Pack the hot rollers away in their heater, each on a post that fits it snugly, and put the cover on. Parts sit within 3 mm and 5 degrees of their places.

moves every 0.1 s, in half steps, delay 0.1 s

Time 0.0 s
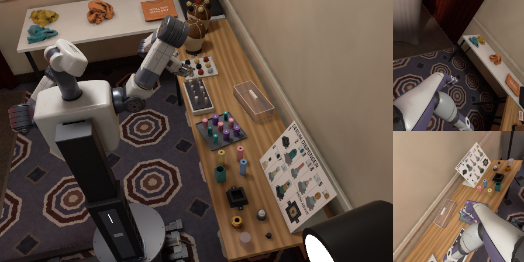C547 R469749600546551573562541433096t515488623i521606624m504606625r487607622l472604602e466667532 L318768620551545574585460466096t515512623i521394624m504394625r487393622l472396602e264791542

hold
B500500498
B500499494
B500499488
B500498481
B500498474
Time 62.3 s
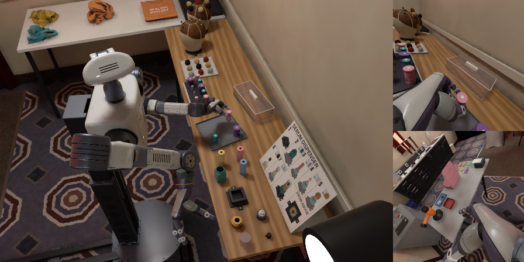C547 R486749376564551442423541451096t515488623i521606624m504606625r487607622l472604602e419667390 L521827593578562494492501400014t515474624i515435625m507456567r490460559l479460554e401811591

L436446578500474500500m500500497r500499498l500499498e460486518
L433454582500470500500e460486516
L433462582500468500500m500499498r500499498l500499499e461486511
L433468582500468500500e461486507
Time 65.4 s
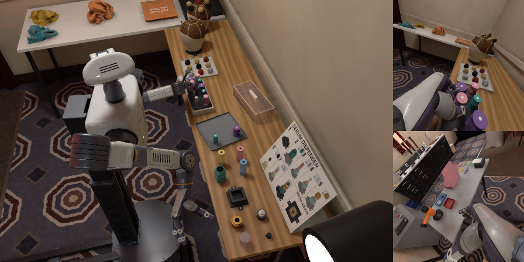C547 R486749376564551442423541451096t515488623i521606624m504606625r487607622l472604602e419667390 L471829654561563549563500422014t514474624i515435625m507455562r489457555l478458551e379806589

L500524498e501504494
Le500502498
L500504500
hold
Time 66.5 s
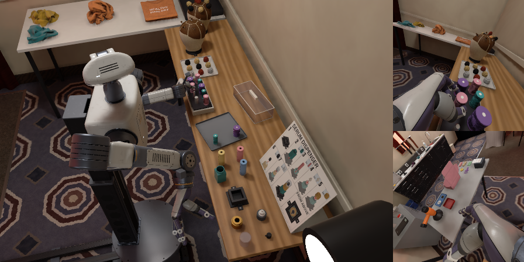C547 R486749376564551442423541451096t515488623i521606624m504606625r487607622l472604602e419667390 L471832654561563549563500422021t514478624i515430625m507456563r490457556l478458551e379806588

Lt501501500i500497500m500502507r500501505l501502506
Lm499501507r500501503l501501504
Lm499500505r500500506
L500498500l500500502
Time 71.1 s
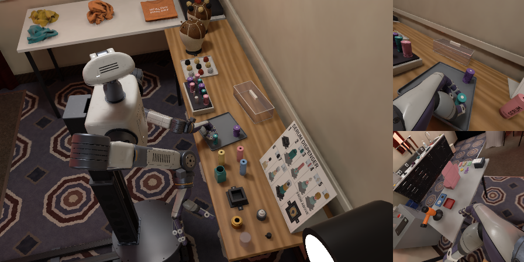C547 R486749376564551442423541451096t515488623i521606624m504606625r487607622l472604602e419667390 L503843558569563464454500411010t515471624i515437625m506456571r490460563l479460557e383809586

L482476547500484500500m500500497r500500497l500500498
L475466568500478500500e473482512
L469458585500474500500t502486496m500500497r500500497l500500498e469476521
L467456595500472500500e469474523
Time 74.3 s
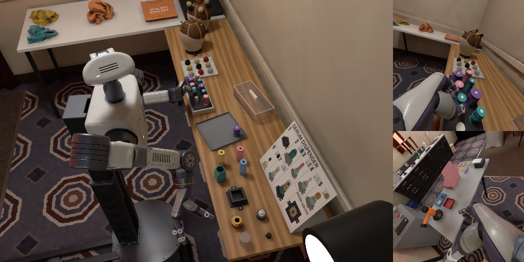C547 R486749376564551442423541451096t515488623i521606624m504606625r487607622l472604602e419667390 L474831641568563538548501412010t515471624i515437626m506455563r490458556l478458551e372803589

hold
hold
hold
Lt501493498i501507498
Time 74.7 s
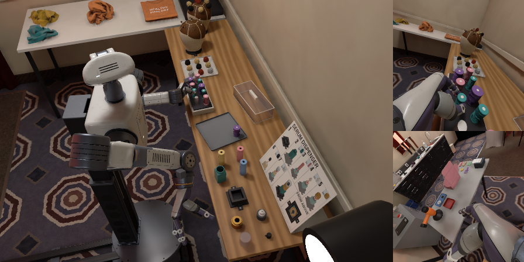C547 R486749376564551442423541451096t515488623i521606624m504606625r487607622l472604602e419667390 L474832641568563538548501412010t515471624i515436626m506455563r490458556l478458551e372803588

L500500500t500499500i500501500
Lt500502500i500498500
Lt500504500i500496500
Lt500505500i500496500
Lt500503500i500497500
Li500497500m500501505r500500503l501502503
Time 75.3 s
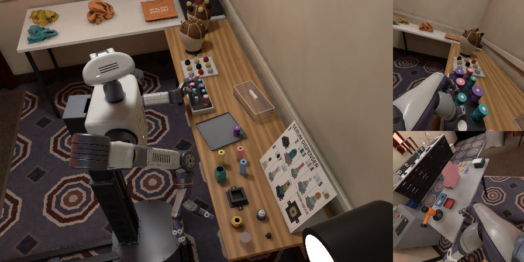C547 R486749376564551442423541451096t515488623i521606624m504606625r487607622l472604602e419667390 L474832641568563538548501412017t515475624i515432626m506455563r489458556l478458551e372803588

Lm500501506r500501504l500501503
Lm500500506r500502508l501502506
Lm500500503l500501504
L500488500500504500500m500500502
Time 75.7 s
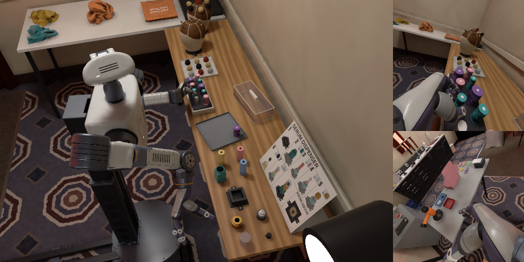C547 R486749376564551442423541451096t515488623i521606624m504606625r487607622l472604602e419667390 L474832641568563538548501412018t515476624i515429626m506456569r490460562l478460556e372803588

L500468500500508500500i500501499m500500502r500500502l500500502
L510458486500514500500m500500502r500500502
L531462461500518500500i500501500m500500502e503490522
L554478436498522500500t500509500i500491500m500500502l501500501e521502517
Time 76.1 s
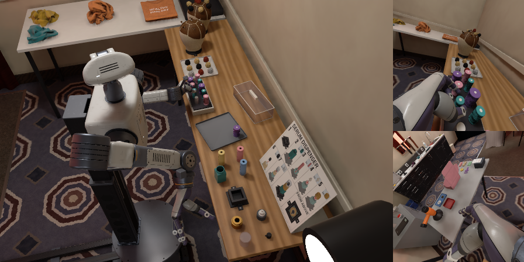C547 R486749376564551442423541451096t515488623i521606624m504606625r487607622l472604602e419667390 L476826639570563533542501409018t515476624i515430625m506456571r490460566l478460558e371801591

L570490420500526500500m500500502e536514509
L576500411500528500500i500493500m500500502e543520502
L578504408500530498500e547522502
L578506406498532498500e549520501
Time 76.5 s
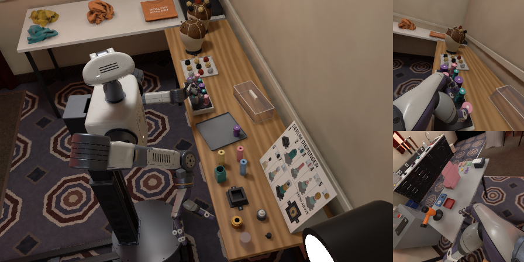C547 R486749376564551442423541451096t515488623i521606624m504606625r487607622l472604602e419667390 L489825623575563521526501403031t515484624i515421625m506456574r490460566l479460559e379804592

L576508409500532500500e549518501
L576510409500532500500e553516503
L578512408500534500500e555516500
L578514410498534500500e556518498
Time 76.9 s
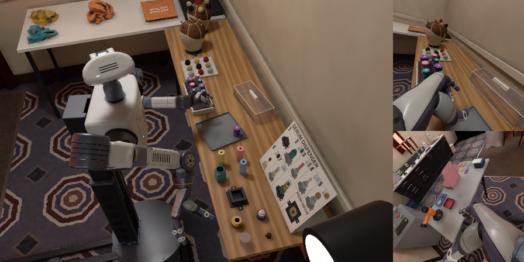C547 R486749376564551442423541451096t515488623i521606624m504606625r487607622l472604602e419667390 L505826604578563504505500400031t515485624i515421625m506456574r490460566l479460559e390808592

L576514411498532498500e560516494
L576514411498530498500e563516491
L574516411500530500500
L568518420500528500500
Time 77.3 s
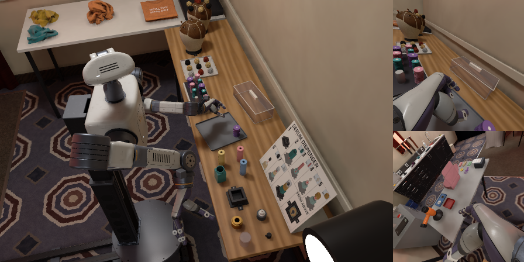C547 R486749376564551442423541451096t515488623i521606624m504606625r487607622l472604602e419667390 L521829586577562487484500401031t515485624i515421625m506456574r490460566l479460559e402811590

L559518429500526500500
L545516449500522500500
L532516465500518500500e527498506
L518514481498512500500
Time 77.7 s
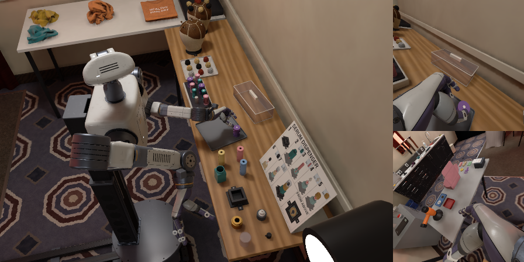C547 R486749376564551442423541451096t515488623i521606624m504606625r487607622l472604602e419667390 L532833573574563475467500405031t515485624i515421625m506456574r490460566l479460559e410812589

hold
hold
L498500500
hold
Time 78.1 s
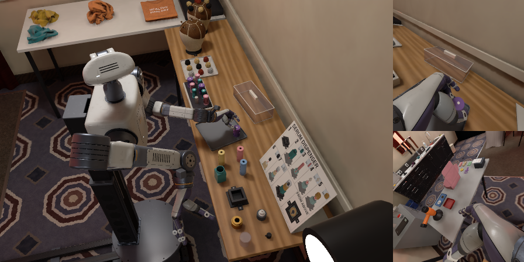C547 R486749376564551442423541451096t515488623i521606624m504606625r487607622l472604602e419667390 L533834571573562471464499407031t515485624i515421625m506456574r490460566l479460559e411812589

L500502500
L500510500502500498500
L502522500
L500532500
L500536500t500494500i500506500
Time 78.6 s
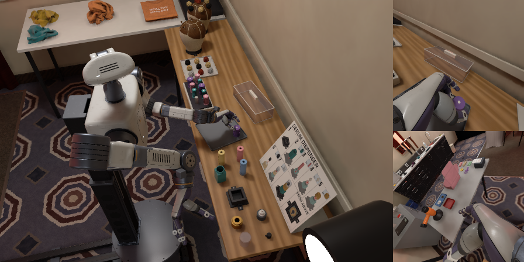C547 R486749376564551442423541451096t515488623i521606624m504606625r487607622l472604602e419667390 L533837571573562472464500407031t515485624i515421625m506456574r490460566l479460559e410813588

L500532500t500498500i500502500
L500526500t500493499i500506499m500500499r500500499
L500514500t500496500i500505500m500500501r501500500
L500506500i500504500
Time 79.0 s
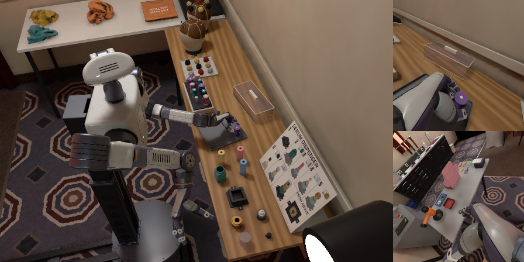C547 R486749376564551442423541451096t515488623i521606624m504606625r487607622l472604602e419667390 L533842571573562472464500407024t515480624i515426625m507456573r490460566l479460559e410814586

Lt500498501i500504501m500500501l500501501
Lt500497500i500499500
Li500504499m500500499r499500500
Lt501492498i501509498m500500497r499500498l500499498
Lt501488497i502515497r500500497l501500497
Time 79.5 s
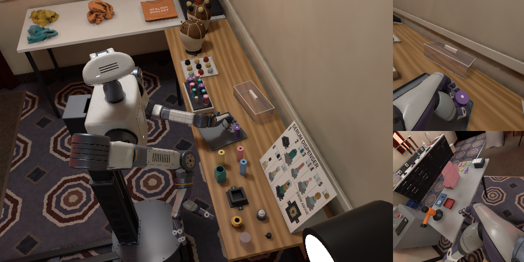C547 R486749376564551442423541451096t515488623i521606624m504606625r487607622l472604602e419667390 L533843571573562472464500407020t515477624i515429625m507456574r490460566l479461560e410814586

L495496507500498500500t501488497m500500497r500500497l501499497
L484486516500492500500t501486497i502514497m500500497r500500497l501499497e487496508
L468474531500486500500m500500497r500500497e475494512
L454462545500482500500m500500497r500500497l500500498e462492515
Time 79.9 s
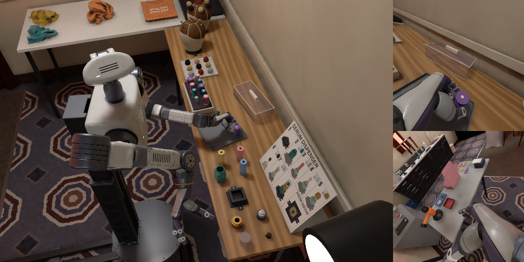C547 R486749376564551442423541451096t515488623i521606624m504606625r487607622l472604602e419667390 L531841573574562474467500406019t515477624i516430625m507456570r490460562l479460556e407813587

L442452559500478500500i501513497m500500497r500500497l500500498e452490517
L434448564500476500500e448486517
L431446568500472500500m500500497r500499497l500499498e447486513
L431446570500470500500e449486511
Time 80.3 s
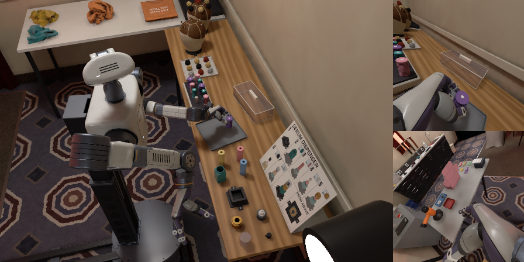C547 R486749376564551442423541451096t515488623i521606624m504606625r487607622l472604602e419667390 L519832585577562485481500402019t515477624i516430625m507456566r490460559l479460553e397811590

L431448570500470500500m500500497l500499498e452488507
L429450570502468500500e454488504
L429452572502468500500m500499498r500499499l500499499e456488500
L429454572500468500500e460486500
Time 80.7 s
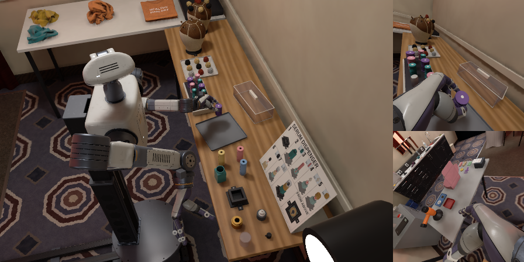C547 R486749376564551442423541451096t515488623i521606624m504606625r487607622l472604602e419667390 L505822599578562502502500400019t515477624i516430625m507456563r490459557l478459551e388808592

L427460573500468500500e460486500
L426464575500468500500r499498499e460486500
L428472575500470500500e457484498
L429482572500470500500e457484496
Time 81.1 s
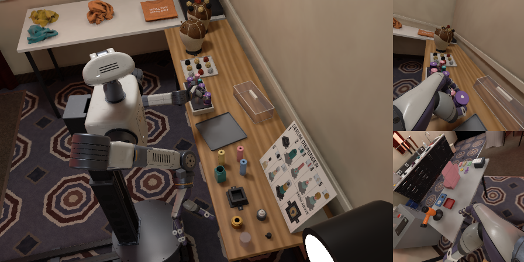C547 R486749376564551442423541451096t515488623i521606624m504606625r487607622l472604602e419667390 L491814614576562518523500403019t515477624i516430625m507455562r490458556l478458551e379805592

L436500565500472500500e462488489
L451520551502476500500e473496482
L468532533500480500500e487506478
L484534516500482500500e503514477
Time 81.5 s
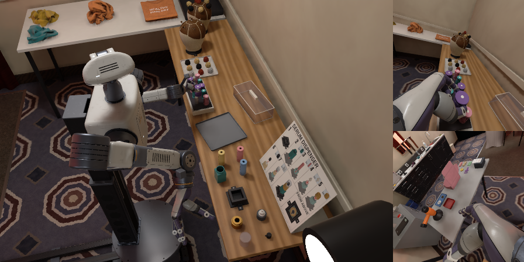C547 R486749376564551442423541451096t515488623i521606624m504606625r487607622l472604602e419667390 L479815627572562531540500408019t515477624i516430625m507455562r490457556l478458551e373803589

L495526505500486500500
hold
hold
hold
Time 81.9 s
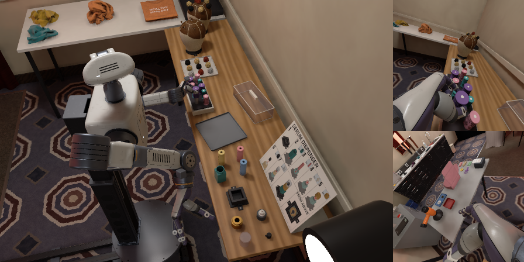C547 R486749376564551442423541451096t515488623i521606624m504606625r487607622l472604602e419667390 L477819628569562537547500412019t515477624i516430625m507455562r490457556l478458551e375805586

L500502502
L500508502
L500514500
L500520498
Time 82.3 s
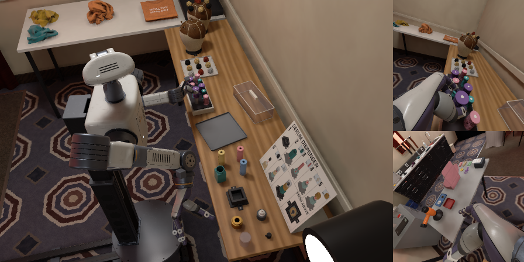C547 R486749376564551442423541451096t515488623i521606624m504606625r487607622l472604602e419667390 L477820628569562537547500412019t515477624i516430625m507455562r490457556l478458551e374805586

L500530500
L500538500e495500495
L500542500
L500540500
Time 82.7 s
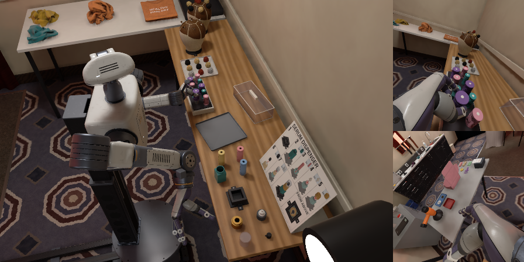C547 R486749376564551442423541451096t515488623i521606624m504606625r487607622l472604602e419667390 L477826628569562537547500412019t515477624i516430625m507455562r490457556l478458551e374806584

L500534500
L500522500
L500510500
hold
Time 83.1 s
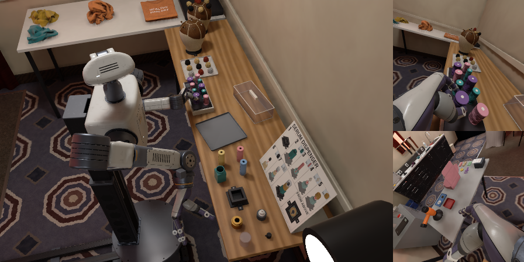C547 R486749376564551442423541451096t515488623i521606624m504606625r487607622l472604602e419667390 L477832628570562537547500412019t515477624i516430625m507455562r490457556l478458551e374806582

hold
hold
Lt501493499i500507499
Lt501500500i500501500
Lt500502500i500498500
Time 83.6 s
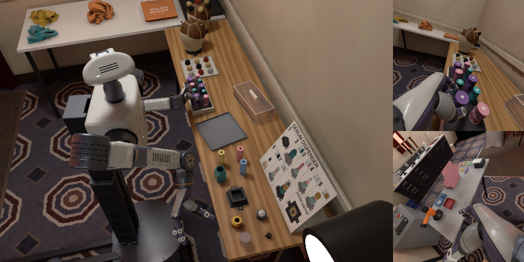C547 R486749376564551442423541451096t515488623i521606624m504606625r487607622l472604602e419667390 L477832628569562537547500412020t515477624i515430625m507455562r490457556l478458551e374806582

Lt500504500i501496500
Lt500504500
Li500497500
Li500498500m500501505r500502504l501502503
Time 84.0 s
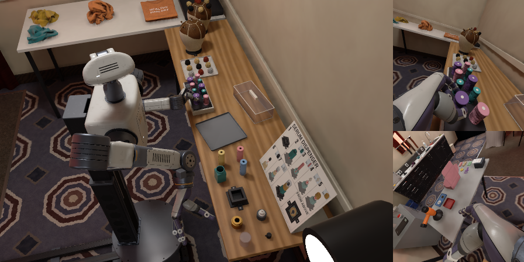C547 R486749376564551442423541451096t515488623i521606624m504606625r487607622l472604602e419667390 L477832628569562537547500412026t515481624i516426626m507455562r490457556l478458551e374806582

Li499498500m500501506r500501504l500501503
Lm500499507r500502507l500501504
L500498500m500500506r500500504l500501502
L502488500m500500505r500500504l501502504
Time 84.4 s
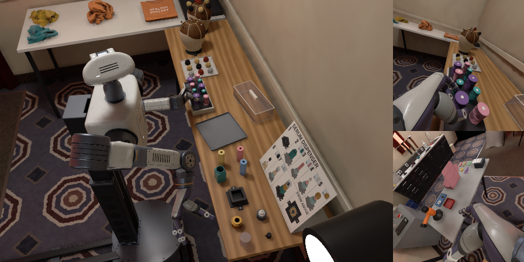C547 R486749376564551442423541451096t515488623i521606624m504606625r487607622l472604602e419667390 L477832628569562537547500412028t515482624i515424626m507455569r490459561l478459555e374806582

L506472499m500501504r500500502e506498513
L524456499500502502500r500500502l501501503
L548446499499502504500r500500502
L575448502t500512500i500488500e586522526
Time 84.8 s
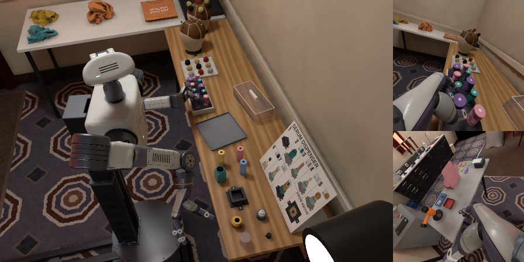C547 R485749376564551442423541451096t515488623i521606624m504606625r487607622l472604602e419667390 L480826628569562536546500411027t515482624i515424625m507456574r490459565l479461558e379807586

L597460501499502504500t500523500i500477500r500501501e607522528
L609474501499504504500t500521500e618520522
L615484500499504504500e623514513
L615490500497504505500e620508506
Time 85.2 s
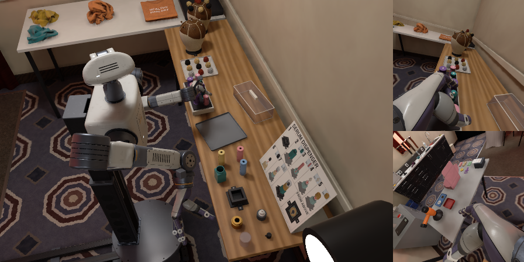C547 R486749376564551442423541451096t515488623i521606624m504606625r487607622l472604602e419667390 L499819628568565534544501410060t515504624i515402626m507456574r490460566l479461559e401811590

L613496500e617500500
L615502500499504504500e615496496
L615508498499504504500e610490491
L615512498497504505500e609484487
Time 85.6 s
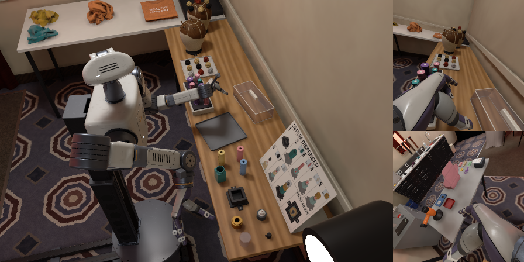C547 R486749376564551442423541451096t515488623i521606624m504606625r487607622l472604602e419667390 L522819629567567532543501410062t515506624i515401626m507456574r490460566l479461559e424811590

L613514498497502505500e605478483
L611516501499502504500e600472482
L607520499499504504500e596466479
L597522499e586464478
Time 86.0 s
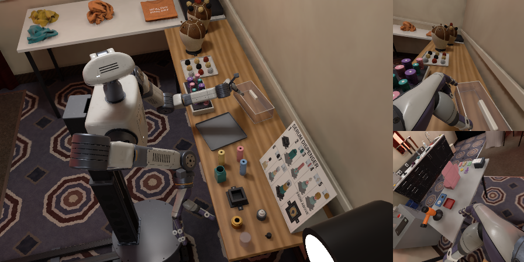C547 R486749376564551442423541451096t515488623i521606624m504606625r487607622l472604602e419667390 L545822629565570530541501409062t515506624i515401626m507456574r490460566l479461559e445805586

L581522499498502502500
L561522500498502502500
L540520500498502502500
L522516499
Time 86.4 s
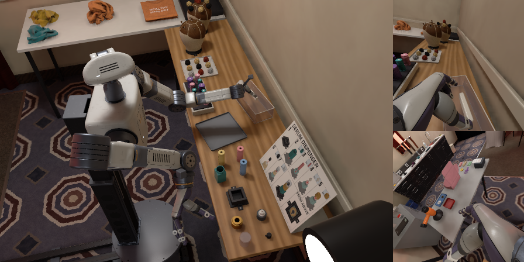C547 R486749376564551442423541451096t515488623i521606624m504606625r487607622l472604602e419667390 L560826629564572528540501408062t515506624i515401626m507456574r490460566l479461559e457799583

hold
hold
hold
hold
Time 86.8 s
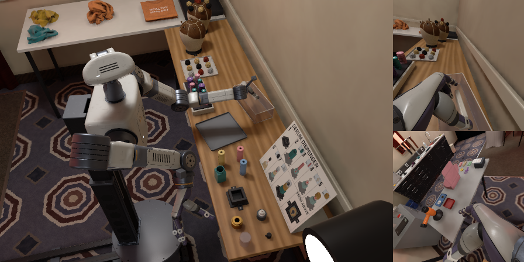C547 R486749376564551442423541451096t515488623i521606624m504606625r487607622l472604602e419667390 L562827629564572527539500408062t515506624i515401626m507456574r490460566l479461559e458799583

L500502502
hold
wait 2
L500508500
L500516500498502500500
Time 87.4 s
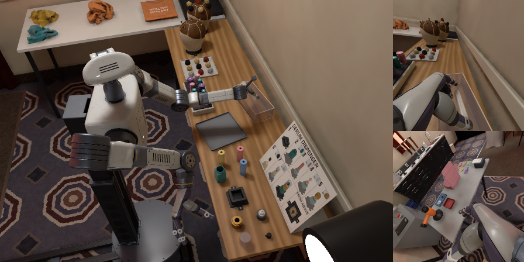C547 R486749376564551442423541451096t515488623i521606624m504606625r487607622l472604602e419667390 L562827629564572527539500408062t515506624i515401626m507456574r490460566l479461559e458799583

L500524500
L500524500t500493500i500505500
L500520500t500487500i500512500
L502514500
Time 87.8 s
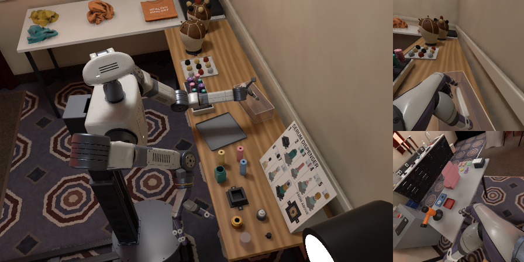C547 R486749376564551442423541451096t515488623i521606624m504606625r487607622l472604602e419667390 L562832629564572526538499408056t515502625i515405626m507456574r490460566l479461559e458799582

Lt500498500i500500501
Lt500489502i501509502m500500498r500500498l500499499
Lt500479501i501521501m500500497r500500497l501500498
L500504502t500474500i502526500m500500497r500500497l501500497
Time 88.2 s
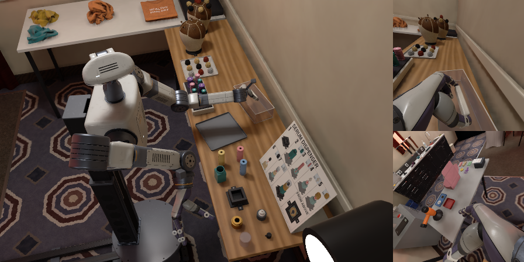C547 R485749376564551442423541451096t515488623i521606624m504606625r487607622l472604602e419667390 L562833629564572526538500408051t516498625i515407626m507456573r490460565l479461558e458799582

Lt500474499i501525499m500500497r500500497l501499497
Lm500500497r500500497l501499497
Lm500500497r500500497
Lm500500497r500500497l500500498
hold
L500492500t499474499m500500497r500499497l500500498
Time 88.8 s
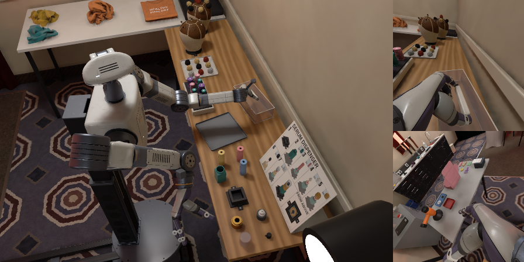C547 R486749376564551442423541451096t515488623i521606624m504606625r487607622l472604602e419667390 L562833629564572526538499408050t516498625i515409626m507456567r490460560l479460553e458799582

L500474500
L488450504500502500500m500500497l500499499
L467432509502504500500
L439426514t502475499m500499498r500499499l500499499e445518540
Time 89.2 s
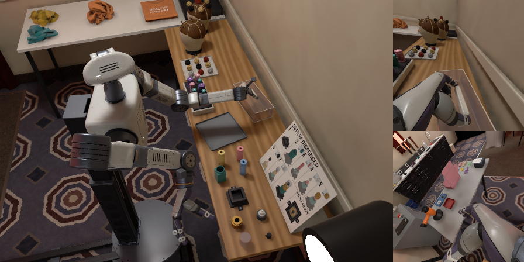C547 R486749376564551442423540451096t515488623i521606624m504606625r487607622l472604602e419667390 L561827629564572526538499407050t514498625i514409626m507456564r490459557l479460552e456800584

L420432519500504500500
L411442525500504500500
L407450525500506500500r499499499l500499500
L405452525
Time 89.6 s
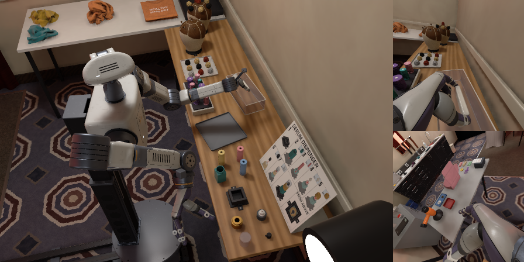C547 R486749376564551442423541451096t515488623i521606624m504606625r487607622l472604602e419667390 L545814633565572524535500406050t514498625i514409626m507455563r490458556l478459551e441804592

L403456526500504500500e415508542
L401458526500506500500e411502543
L399460526500506500500e409498539
L399462526500506500500e409496531
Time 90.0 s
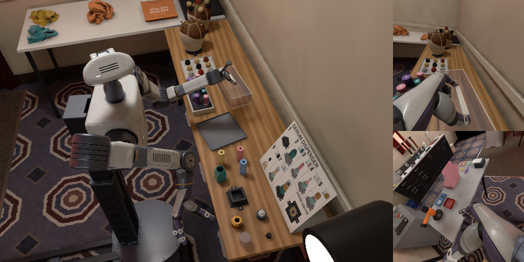C547 R486749376564551442423541451096t515488623i521606624m504606625r487607622l472604602e419667390 L526806638566572522531500405050t514498625i514409626m507455563r490458556l478458551e424805600

L399466526500504500500e407494525
L401468526500504500500t503474499r500499500e406492519
L399472526500504500500e403490512
L397478527500504500500e401490502
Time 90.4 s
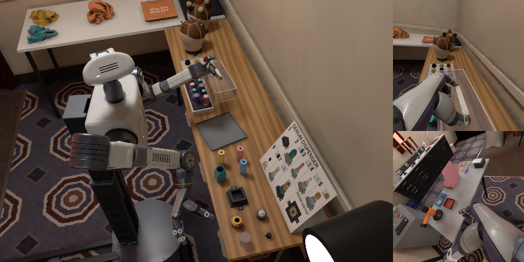C547 R486749376564551442423541451096t515488623i521606624m504606625r487607622l472604602e419667390 L506799642567572519528500404050t514498625i514409626m507455563r490457556l478458551e404804603

L397484527500504500500e400490490
L403494526500504500500
L416506522500504500500
L438518517
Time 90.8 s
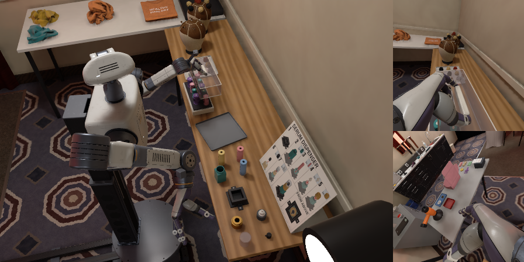C547 R486749376564551442423541451096t515488623i521606624m504606625r487607622l472604602e419667390 L486797647567572517525499403050t515498625i514409626m507455563r490457556l478458551e386802599

L463526509500502500500
L484522504
hold
L500502500
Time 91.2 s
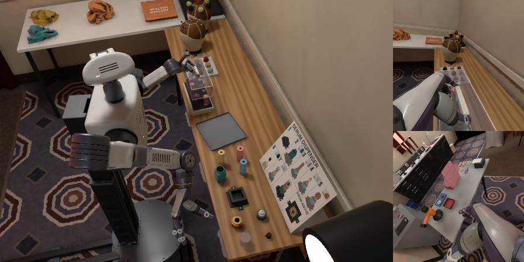C547 R486749376564551442423541451096t515488623i521606624m504606625r487607622l472604602e419667390 L479801649568572516524499403050t515498625i514409626m507455563r490457556l478458551e380803595

L500500500
hold
hold
L500502500500502500500
